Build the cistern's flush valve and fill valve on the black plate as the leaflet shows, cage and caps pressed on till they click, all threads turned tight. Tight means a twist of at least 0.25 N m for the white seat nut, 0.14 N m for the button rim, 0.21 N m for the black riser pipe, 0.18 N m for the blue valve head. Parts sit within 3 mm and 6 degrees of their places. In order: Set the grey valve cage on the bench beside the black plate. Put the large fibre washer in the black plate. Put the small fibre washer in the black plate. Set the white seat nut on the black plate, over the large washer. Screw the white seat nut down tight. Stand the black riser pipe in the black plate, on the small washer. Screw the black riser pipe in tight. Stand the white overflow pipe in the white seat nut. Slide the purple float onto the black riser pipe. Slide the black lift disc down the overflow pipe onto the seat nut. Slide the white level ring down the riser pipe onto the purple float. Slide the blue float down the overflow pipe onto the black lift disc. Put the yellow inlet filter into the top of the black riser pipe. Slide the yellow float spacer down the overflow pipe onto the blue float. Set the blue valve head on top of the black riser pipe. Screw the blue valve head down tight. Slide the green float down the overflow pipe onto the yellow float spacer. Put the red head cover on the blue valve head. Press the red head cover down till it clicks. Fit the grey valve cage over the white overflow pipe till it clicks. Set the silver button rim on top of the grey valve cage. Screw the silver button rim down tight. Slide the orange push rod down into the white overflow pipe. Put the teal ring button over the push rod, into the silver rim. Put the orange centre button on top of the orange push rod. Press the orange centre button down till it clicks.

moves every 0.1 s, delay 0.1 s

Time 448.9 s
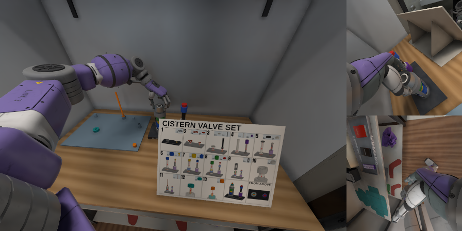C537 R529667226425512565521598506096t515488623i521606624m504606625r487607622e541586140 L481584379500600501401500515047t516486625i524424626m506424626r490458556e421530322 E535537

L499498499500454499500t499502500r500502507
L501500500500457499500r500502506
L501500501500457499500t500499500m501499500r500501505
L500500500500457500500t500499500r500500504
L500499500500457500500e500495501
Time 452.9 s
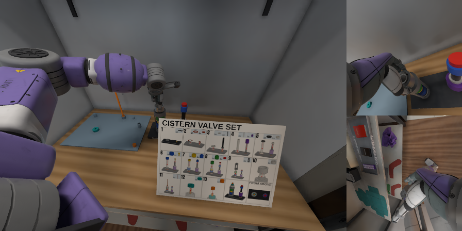C537 R529666226425512565521597506096t515488623i521606624m504606625r487607622e542586140 L480584379499600500502500400042t515483624i523426625m506427625r490459558e415524318 E535537

L501500499500550500500r500499498e475510485
L501499499500548500500
L501500499500544500500
L500500499500542499500
L500499499500542500500
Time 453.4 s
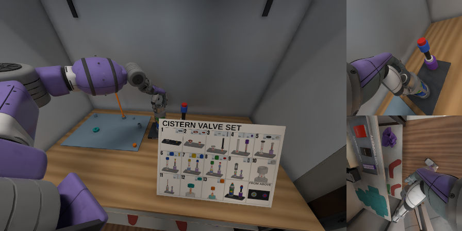C537 R529667226425512565521597506096t515488623i521606624m504606625r487607622e542586140 L481585379499600501433500426042t514483624i523426625m506427625r490458556e408528314 E535537

L500499499500543500500
L500500499500544500500
L500500499500547500500
L500500499500550500500
L501499499500539500500
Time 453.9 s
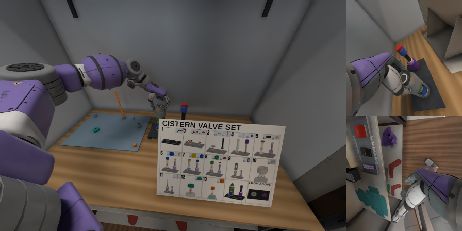C537 R529667226425512565521597506096t515488623i521606624m504606625r487607622e542586140 L481585379500600501400500496042t515483624i523426625m506427625r490458556e415530319 E535537

L501499499500518500500
L500499499
hold
L500499499500500500500t503473494i499514497m500513496r500499500
Lt501488498i499506499m500506498
L500499499500501500500t500501500i500499500m500499500r500501500
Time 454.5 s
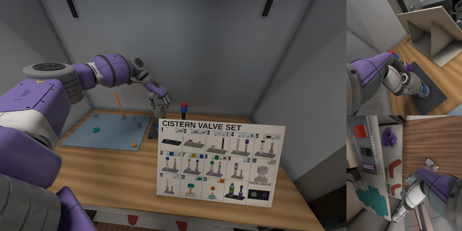C537 R529667226425512565521597506096t515488623i521606624m504606625r487607622e542586140 L481585379501600501402501522042t515483624i524426625m506427625r490458556e423530323 E535537

L500500499500502500500r500501500
Lt500501500i500498500m500498500
L500500500500485500500t500501500i500498500m500498500
L499500501501463501500t501503500i500496500m500496500
L499499500501452500500t501504500i500494500m500494500r500501504
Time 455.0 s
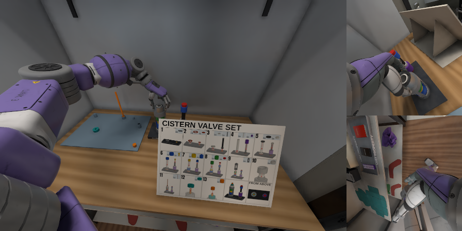C537 R529667226425512565521598506096t515488623i521606624m504606625r487607622e541586140 L481585379500600501400500509048t514487624i523424626m506424625r490458556e421531323 E535537

L500499500500452499500t501502500r500501506
L500500500500454499500r500500507
L500500500500456500500t500499500r500501506
L500500500500458500500
L501499501500455499500r500501503
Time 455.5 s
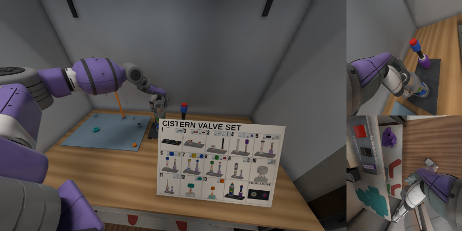C537 R529667226425512565521597506096t515488623i521606624m504606625r487607622e542586140 L481585379499600501425499433055t515489624i523418626m506419626r490460564e408530314 E535537

L500500501501452499500e507495506
L500500501501450500500
L500499501500447500500e527487519
L500500501500446500500
L499499502500443501500
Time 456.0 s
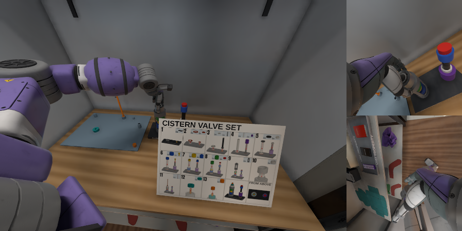C537 R529667226425512565521598506096t515488623i521606624m504606625r487607622e542586140 L481585379499600500503500400055t515489624i523418626m506419626r490460566e413527318 E535537

L499500501500443501500
L500500500500443501500e549494519
L500501499499445501500
L500500499499444500500
L500501499499443500500e548501509
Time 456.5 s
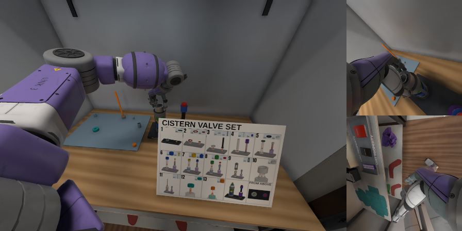C537 R529666226425512565521597506096t515488623i521606624m504606625r487607622e541586140 L480584379500600499585500448055t515489624i523418626m506419626r490460566e436524328 E535537

L500501499499444501500e549498506
L501500499500452501500e542498503
L501500499500473500500
L500499500500491500500
hold
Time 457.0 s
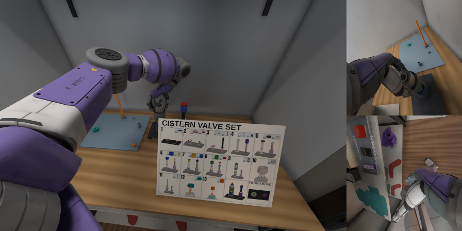C537 R529667226425512565521597506096t515488623i521606624m504606625r487607622e541586140 L480584379500600499598500520055t515489624i523418626m506419626r490460566e456524330 E535537

hold
L500500501500501500500t500495500i500504500m500505500
L499500501i500505500
L499500501500502500500t500495500m500505500
L499500500t500496500i500505500m500505500
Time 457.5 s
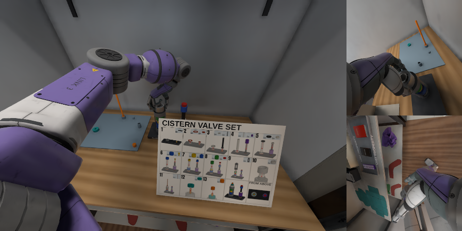C537 R529667226425512565521597506096t515488623i521606624m504606625r487607622e541586140 L480584379500600499598500520048t515485624i523422626m506423626r490460566e456524330 E535537

L499500500500502500500t500501500i500505500m500502500
Li500506500m500500499
L500500500500502500500t500494499i500502499m500503499
L501500500500505500500t501481497i500506499m500508498r500499498
L501500501500521500500t502471493i499511497m500513496r500500497e485493498
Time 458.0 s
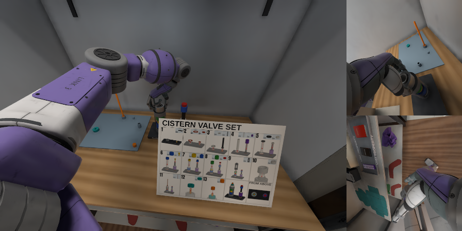C537 R529667226425512565521597506096t515488623i521606624m504606625r487607622e542586140 L480584379500600498599500516045t516485624i524426625m506425625r490460566e455524330 E535537

L500500501500538500500t501471493i499513497m500514496
L499500500501547500500t501471493i498515497m500516496r500500497e462487494
L499500500500550500500r500500497
L500500501500549500500
L500500501500549500500t501470492r500500497e458498488
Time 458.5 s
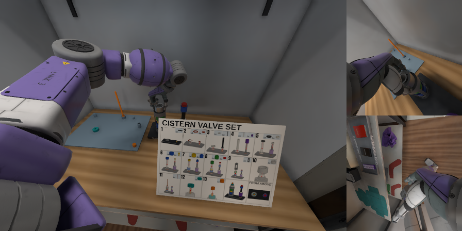C537 R529666226425512565521598506096t515488623i521606624m504606625r487607622e541586140 L480584379499600499580501440041t516483624i524427625m506426625r490460561e437520327 E535537

L500500500500549500500
L500500500500549500500
L499500500500549499500i499513497m500515495r500499498
L499500500500548499500
L499500500500549500500
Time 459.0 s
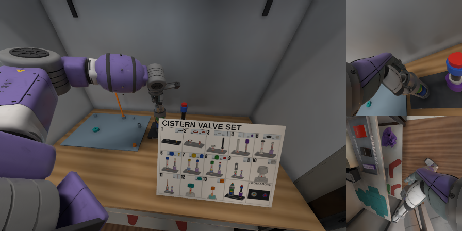C537 R529667226425512565521598506096t515488623i521606624m504606625r487607622e542586140 L480585379499600500513500401041t516483624i524427625m506426625r490459558e420522321 E535537

L499500501500547500500r500499499
L499500501500530499500
L499500501500511499500
Lr500499499
Lt499478495i498510498m500511496
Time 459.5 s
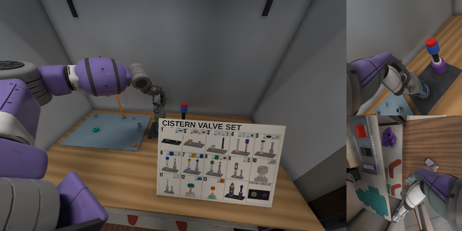C537 R529667226425512565521597506096t515488623i521606624m504606625r487607622e541586140 L480585379499600501461501408041t516483624i524427625m506426625r490458557e409527315 E535537

L499500501500501500500t500477495m500512496r500499499
L499500501500507500500t500475494i498511498m500513496
L499500501499514500500t500470492i498513497m499515495
L499500501499518500500t500467490i498515496m499516494
L499500501500520500500t501464489i498517496m499518494
L499500501500520500500
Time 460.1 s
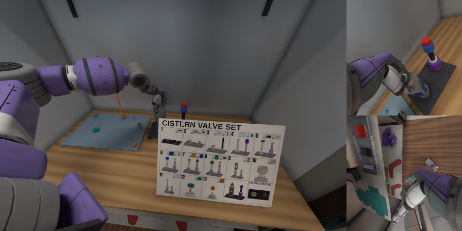C537 R529667226425512565521598506096t515488623i521606624m504606625r487607622e541586140 L480585379499600501446500416041t517483624i523427625m506426625r490457556e408528314 E535537

L499500501500519500500t500464489m500518494
L499500501500519500500
L499500501500519500500
L499500501500520499500
L499500501500520499500
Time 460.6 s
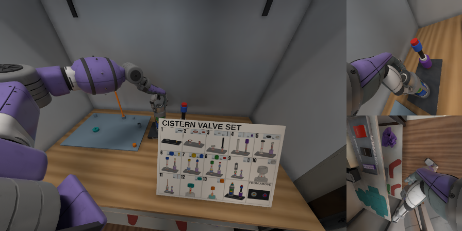C537 R529667226425512565521598506096t515488623i521606624m504606625r487607622e541586140 L480585379499600501421500439041t518482624i523426625m505426625r490457556e408529314 E535537

L499500500500520500500
L500500500500519500500t496465489
L500500500500520500500e510496508
L500500500500520500500
L499500500500515500500t494465489
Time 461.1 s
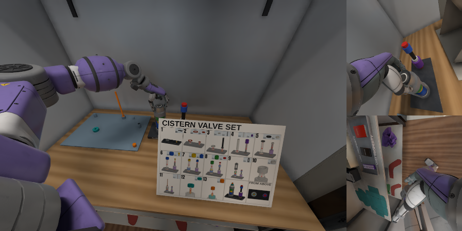C537 R529667226425512565521598506096t515488623i521606624m504606625r487607622e541586140 L480585379500600501405500469041t520482624i523426626m505427625r490457556e411529316 E535537

L500500500500499500500
Lt489465489i499519495
hold
Lt490465488i499518495
hold
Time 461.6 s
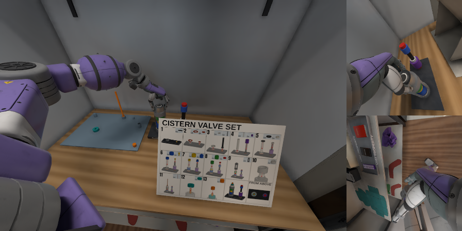C537 R529666226425512565521597506096t515488623i521606624m504606625r487607622e541586140 L480585379500600501404500473040t521482624i523426625m505427625r490457556e412528317 E535537

Lt495468490i499516496m501515494
L500500500500502500500t494485497i500507499m501507498
Lt500501500i499500500m500500501
L500500500500502500500i500499500m500499500
L500500500500502500500t499502500i500498500m500498500
Lt499501500i500498500m500498499
Lt499503500i500497500m500497500
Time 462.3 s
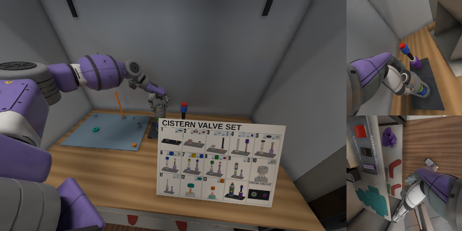C537 R529666226425512565521597506096t515488623i521606624m504606625r487607622e541586140 L480585379500600502403500475045t522484624i523424626m505425626r490457556e412528317 E535537

Lt496509500i500492500m500491500r500502504
Lt495507500i500493500m501492500r500501505
Lt495504500i500496500r500501505
Lt497500500r500501506 E500498
Lm501500500r500501505 E500482
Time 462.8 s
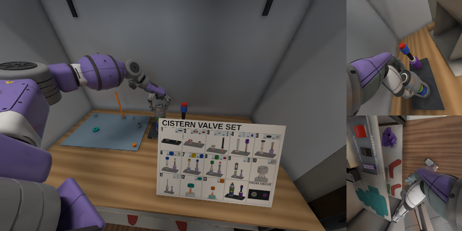C537 R529666226425512565521597506096t515488623i521606624m504606625r487607622e542586140 L480585379500600502403500476061t517492625i523416626m505416625r490458560e412528317 E535537

Lt499499500r500501504 E500457
E500435
E500431
Lr500500501 E500450
hold
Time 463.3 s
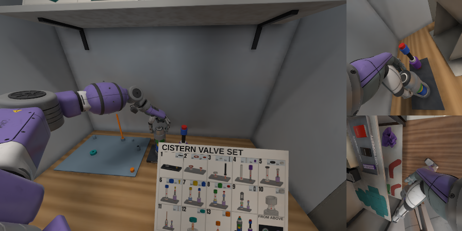C525 R529671225425512565521597506096t515488623i521606624m504606625r487607622e541591138 L481589378500600502403500476060t515491625i523416626m506416625r490460565e413533316 E535525

hold
hold
hold
hold
hold
L500490502
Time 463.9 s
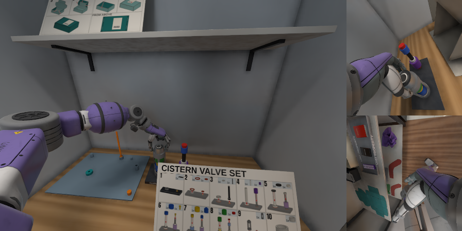C520 R529673224425512565521597506096t515488623i521606624m504606625r487607622e541593138 L481591378500600502403500476060t515491625i523416626m506416625r490460566e413535316 E535520

L500481505500499500500
L501478508500493500500
L500483511500487500500
L501488513500483500500
L501491514500482499500
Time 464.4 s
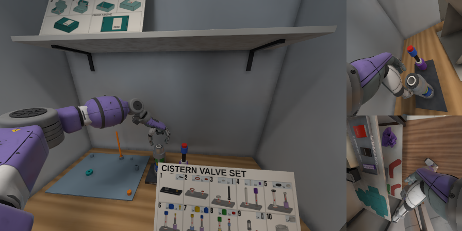C520 R529673224425512565521597506096t515488623i521606624m504606625r487607622e541593138 L481583382500600501408500461060t515491625i523416626m506416625r490460566e413533316 E535520

L501493513500483500500
L500493513500483500500e504492500
L501492513500483500500
L501492514500484500500
L501492516500487500500
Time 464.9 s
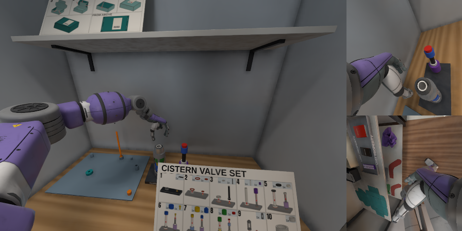C520 R529673224425512565521597506096t515488623i521606624m504606625r487607622e541593138 L481579389500600501422500437060t515491625i523416626m506416625r490460566e415530317 E535520

L501491517500490500500
L501494512500494500500
hold
hold
hold
Li500499500m500501500
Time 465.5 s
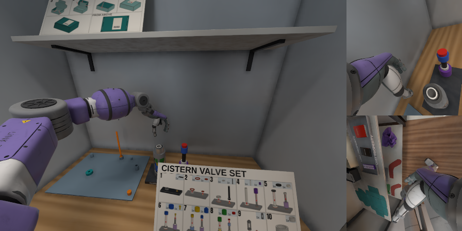C520 R529673224425512565521597506096t515488623i521606624m504606625r487607622e541593138 L482576394500600501430500428060t515491625i523416626m506416625r490460566e419528319 E535520

Lt500505501i499493501m499510497
L500499500t500513500i496485500m498532479
Lt500518499i494482499m499538460
Lt500516498i493486497m501527456
Lt500510498m501511473
Li498498499m501503490
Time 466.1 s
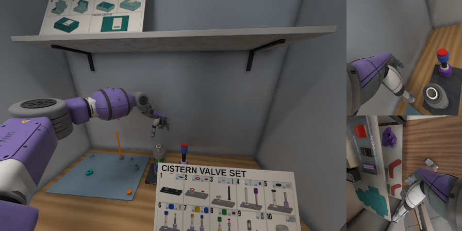C520 R529673224425512565521597506096t515488623i521606624m504606625r487607622e541593138 L482576394500600501430500428067t515508624i517397625m505455588r490460566e419528319 E535520

Lm501500495
hold
Lm500499497
hold
B500502503
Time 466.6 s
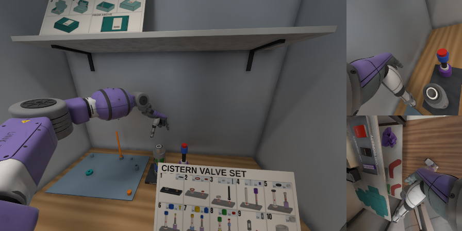C520 R529673224425512565521597506096t515488623i521606624m504606625r487607622e541593138 L482576394500600501430500428071t515512623i515397625m506456575r490460566e419528319 E535520

B499508512
B498516526
B496523538
B495529546
B495532551
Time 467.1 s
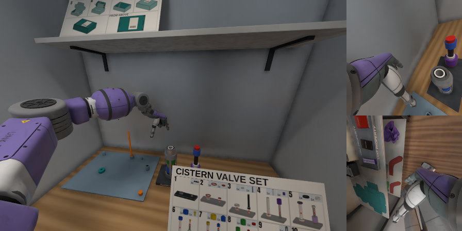C520 R529673224425512565521598506096t515488623i521606624m504606625r487607622e541593136 L482576394500600501430500428071t515512623i515396624m506456575r490460566e422528319 E535520

B495532552
B496528547
B497523538
B498515526
B499507512
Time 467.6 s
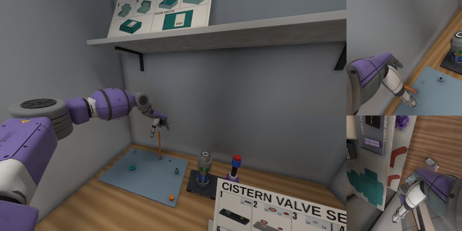C520 R529673224425513565522597506096t515488623i521606624m504606625r487607622e542593137 L482576394500600501430500428071t515512623i515396624m506456575r490460566e421528319 E535520

L502500499
hold
hold
hold
hold
